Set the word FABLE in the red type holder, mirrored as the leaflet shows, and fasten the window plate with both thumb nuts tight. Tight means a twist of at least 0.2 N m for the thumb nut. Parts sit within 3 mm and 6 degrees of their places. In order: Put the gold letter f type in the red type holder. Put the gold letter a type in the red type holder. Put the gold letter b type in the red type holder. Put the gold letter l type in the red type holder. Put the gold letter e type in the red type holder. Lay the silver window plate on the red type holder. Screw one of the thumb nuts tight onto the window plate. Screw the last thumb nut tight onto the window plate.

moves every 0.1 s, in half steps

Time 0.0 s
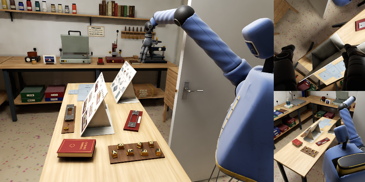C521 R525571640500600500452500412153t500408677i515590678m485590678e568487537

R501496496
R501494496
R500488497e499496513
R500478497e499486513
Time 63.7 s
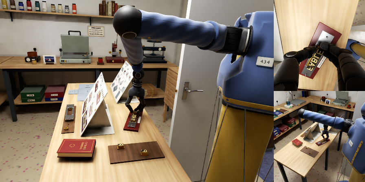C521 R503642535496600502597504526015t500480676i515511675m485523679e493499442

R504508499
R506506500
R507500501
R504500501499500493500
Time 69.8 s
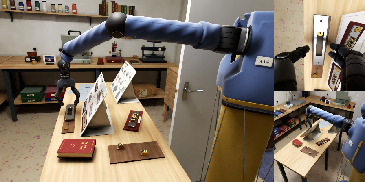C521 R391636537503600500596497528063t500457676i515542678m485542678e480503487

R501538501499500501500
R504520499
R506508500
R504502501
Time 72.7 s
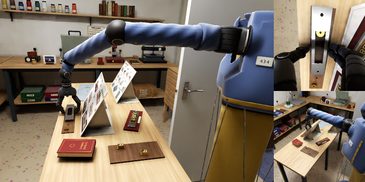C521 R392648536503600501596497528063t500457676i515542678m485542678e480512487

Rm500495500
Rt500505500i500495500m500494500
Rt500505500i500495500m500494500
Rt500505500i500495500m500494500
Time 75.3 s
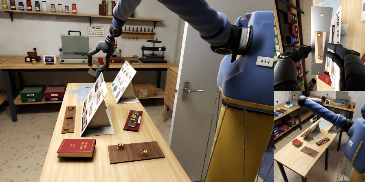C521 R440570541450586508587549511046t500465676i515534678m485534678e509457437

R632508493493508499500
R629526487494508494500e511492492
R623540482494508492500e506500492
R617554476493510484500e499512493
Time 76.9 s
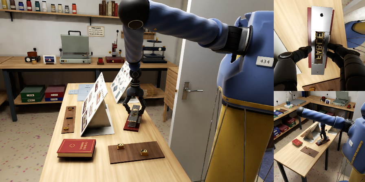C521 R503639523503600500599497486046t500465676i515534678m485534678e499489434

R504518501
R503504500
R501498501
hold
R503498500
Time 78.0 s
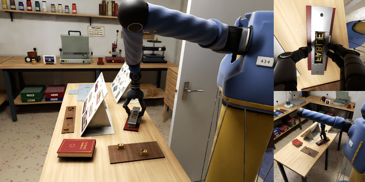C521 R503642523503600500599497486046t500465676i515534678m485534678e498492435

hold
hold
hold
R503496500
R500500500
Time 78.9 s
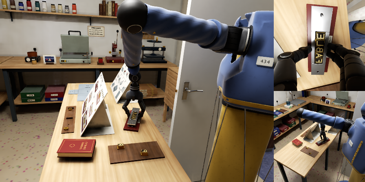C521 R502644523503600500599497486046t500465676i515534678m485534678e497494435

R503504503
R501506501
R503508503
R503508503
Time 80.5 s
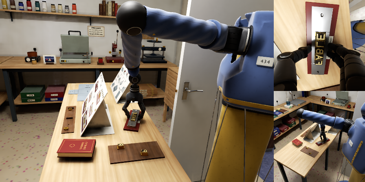C521 R502647523503600500599497486049t500464676i515535678m485535679e497495435

R503482500t500497500i500503499m500503499
R503474500t500494500i500506499m500506499
R504462501i500505500m500505500
R504454501
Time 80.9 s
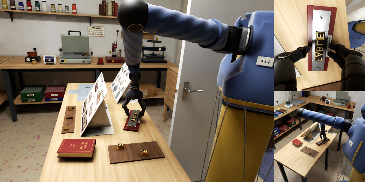C521 R502641523502600501599498486060t500459676i515540677m485540678e498492434

R503462500
R501476501
R503488503
hold
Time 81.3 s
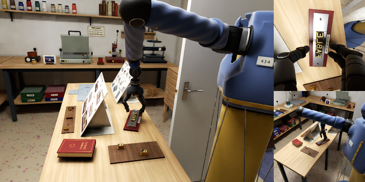C521 R502635523502600500599498486062t500457676i515541678m485541678e499488433

hold
R503496500i500501500m500501500
Rt500492503i500508502m500508502
Rt500479505i500519504m500523504
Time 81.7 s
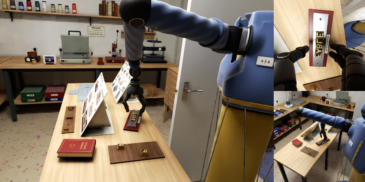C521 R502635523503600500599497486071t500453678i515546679m485546680e499488433

Rt500462502i500536502m500533502
Rt500460498i500536499m500540498
Rt500474497m500528496
Rt500488497i500516496
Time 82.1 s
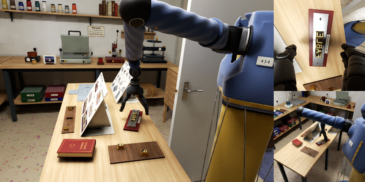C521 R502635523503600500599497486152t500411678i515584680m485588679e499488433

Rt500494498i500509498m500505498
Ri500505499
R501496501t500503499i500496500m500497500
R501486501t500513500i500488500m500488500
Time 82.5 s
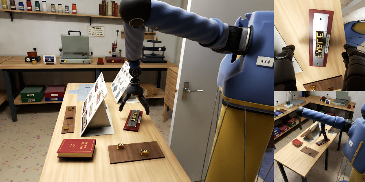C521 R502635523503600500599497486153t500408677i515589678m485589678e499488433

R503472500i500489500m500488500
R503440500499502501500t500510499i500490499m500489499
R501410501499502504500t500507500i500489500m500489500
R501392501497502508500t500506500i500489500m500489500
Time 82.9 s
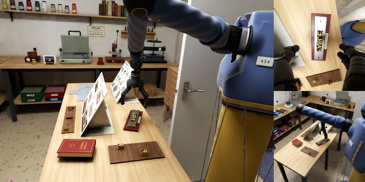C521 R502620523500600500599500485125t500424677i515572678m485572678e503479431

R500384500496504513500t500506500i500488500m500488500
R496380499494504517500t500507500i500489500m500489500
R492382497493504521500t500507500i500489500m500489500
R483384494492504525500t500508500i500488500m500488500e540406514
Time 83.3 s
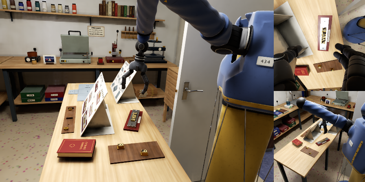C521 R500597522488599496598511482106t500431677i515560678m485560678e511459431

R475386492490504527500t500509500i500488500m500488500e542406514
R466390489490506527500t500509500i500488497m500488497e547416510
R456394484492506525500t500509500i500488491m500488491e549428501
R442404479492504525500t500509500i500488486m500487485
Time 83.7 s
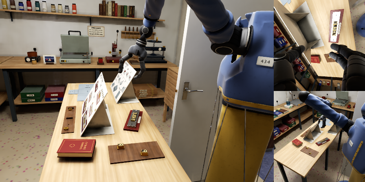C521 R490570519466594490592531476076t500443677i515542672m485542672e523440432

R428414473492504523500t500509500i500488485m500488485
R415434469493506516500t500511494i500489490m500490490
R404452466494506511500t500512489i500491495m500491496
R397476462494506508500t500512485i500497499m500496499
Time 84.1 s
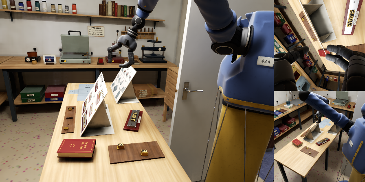C521 R470558511457589488588538471049t500458669i515529660m485529660e531434427

R394496462496506504500t500513487i500497500m500497500
R397518462497506503500t500510492i500498500e480542483
R400534462497504503500t500507497e472548489
R405548465499504501500t500500503m500499500e463556492
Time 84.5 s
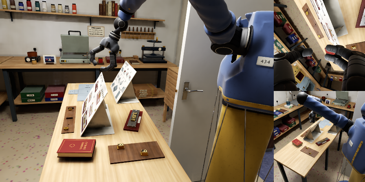C521 R446563502456589487586538467035t500470659i515527660m485527660e528442423

R411560467499506499500t500499502i500495498m500495498
R417570470500506494500t500500499i500499500m500499500
R422578470501506490500t500504497m500501500
R426584472503506486500i500502501m500502501
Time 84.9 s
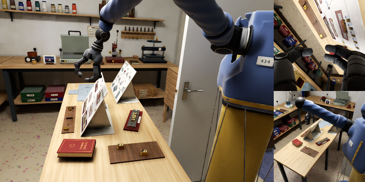C521 R428580495463592490588531463033t500470659i515525660m485526660e519455422

R432588475504506482500t500502500
R438592477504506479500
R442596482504506479500
R448602482506504477500
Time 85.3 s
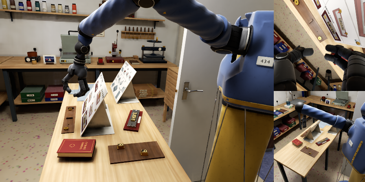C521 R414602490479598494590517460032t500472659i515526660m485526660e508471427

R455604483506504477500
R460604486504506479500
R466606489504504482500
R475602492504504487500
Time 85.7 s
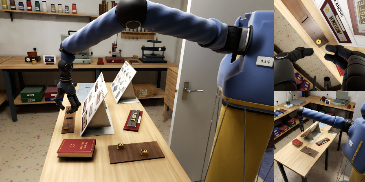C521 R405626486496600499591503458032t500472659i515526660m485526660e497489437

R483592494503504492500
R492572497500502494500
R500554500
R503534500
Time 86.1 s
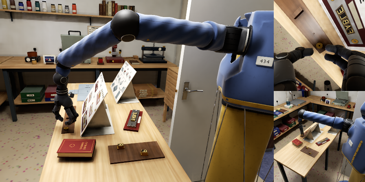C521 R403642486500600500590499456032t500472659i515526660m485526660e492502443

R504516501
R504504501
R503500500
hold
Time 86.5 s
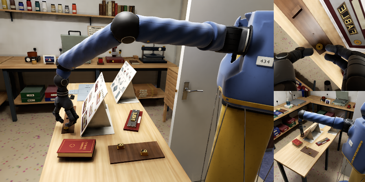C521 R403644486500600499590500456032t500472659i515526660m485526660e492504444

hold
hold
R503508503
R503520503503500500500
R503528503
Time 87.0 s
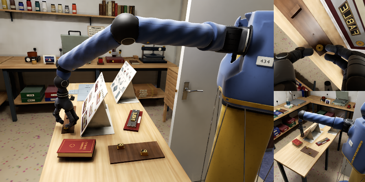C521 R403647486500600500590500456032t500472659i515526660m485526660e491506444

R503530500
R504524501
R504512501
R504502501
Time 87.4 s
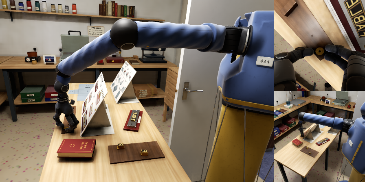C521 R403653486500600501590500456032t500472659i515526660m485526660e491510445

hold
R503496500
hold
Rt500505500i500496500m500496500
Ri500495500m500495500
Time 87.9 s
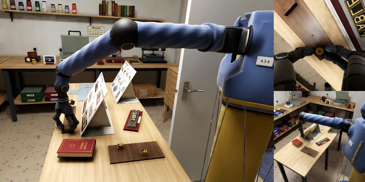C521 R403653486500600501590500456031t500473659i515526660m485526660e491511445

Rt500505500m500495500
Rt500503500i500495500m500495500
Rt500503500i500495500m500495500
Rt500503500i500495500m500495500
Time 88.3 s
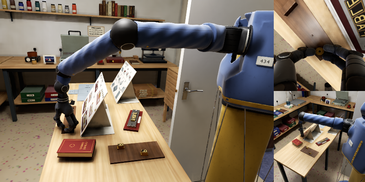C521 R403653486500600501590500456019t500478659i515519660m485519660e491511445

Rt500503499i500495500m500495500
Rt500504499i500495500m500495500
Rt500500499i500499500m500500499
Rt500502498i500498498m500499498
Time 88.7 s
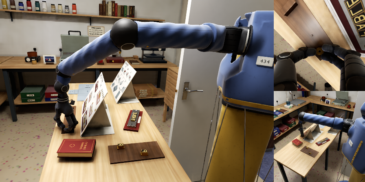C521 R403652486500600501590500456014t500479659i515516661m485516660e491510445

Rt500505497i500496497m500497497
Rm500496498
Rt500506497i500494497m500495498
R504494501
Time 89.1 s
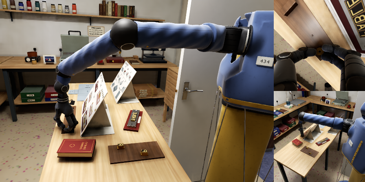C521 R403653486500600501590500456014t500480658i515516660m485516659e491511445

R504490501m500494498
R503480500t500506498
R503468500
R504436501499498501500t500505498m500495498
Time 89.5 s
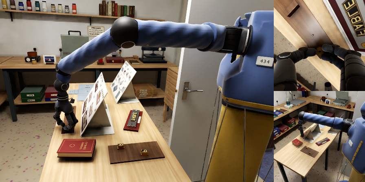C521 R402649486500600501590501456014t500480658i515516660m485516660e491508444

R506404500497498503500t500504499i500495498m500496498
R508382500499498507500
R513374501497496511500t500505498i500494497m500495497
R517372500494496517500t500506497m500494497
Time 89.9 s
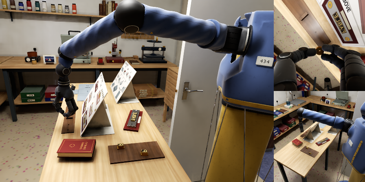C521 R404625486494600498591505458014t500480658i515516660m485516660e496491437

R520374503494496523500i500493496
R524374504494496525500
R531374506494496525500e545420472
R538376507494496525500
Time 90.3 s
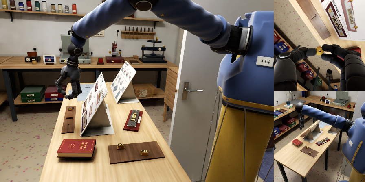C521 R407601486477597494590519460013t500480658i515516660m485516660e508471427

R544380507494494525500
R552384507494494523500
R559388508496496521500
R571394511499494516500
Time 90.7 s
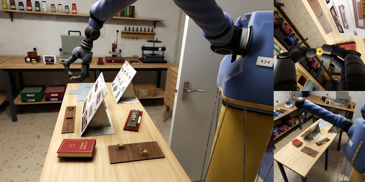C521 R418572488457590488585536462013t500480658i515516660m485516660e522453421

R582402511499494510500
R596420511500494506500e551444489
R607440514503494500500e551452486
R619470517504494499500
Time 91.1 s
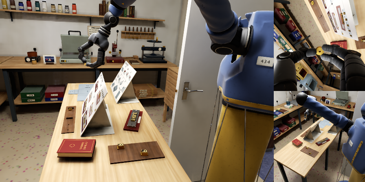C521 R439554491452587487585541466013t500480658i515516660m485516660e535440417

R622500517503494497500
R616534517503496497500
R607558517504496493500
R598576516506494489500e477528497
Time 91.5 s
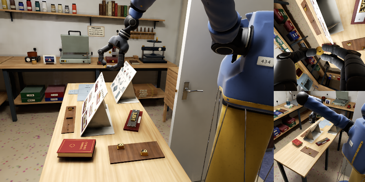C521 R464560494453588487586541471013t500480658i515516660m485516660e540438414

R589588513507494484500
R579598511507494479500
R571602511507494476500
R562604511508496475500
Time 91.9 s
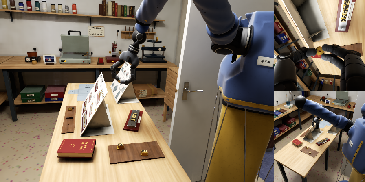C521 R481582496466594490592531477013t500480658i515516660m485516660e532449412

R557608508510496473500e460588480
R549610507508494475500e459592484
R544612507508494475500e459600490
R538614507507496476500e462604490
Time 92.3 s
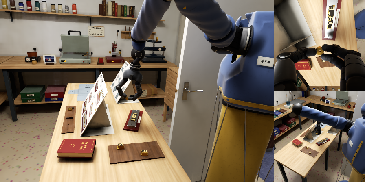C521 R492607498485599496597514482013t500480658i515516660m485516660e524469409

R533614507507498479500e467606490
R525610506506498483500e470600496
R521600504503496489500
R514578503503496494500
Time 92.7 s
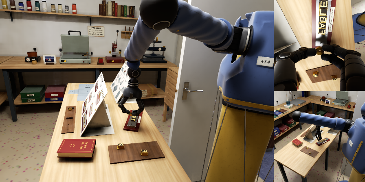C521 R497630499498600499599502484013t500480658i515516660m485516660e517490408

R508556503
R506534500500500500500t500505498i500492495
R503518500
R503506503500500500500
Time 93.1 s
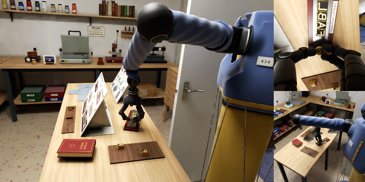C521 R499643499500600500599500485013t500480658i515516660m485515660e515499408

hold
hold
R503504500
R504510501
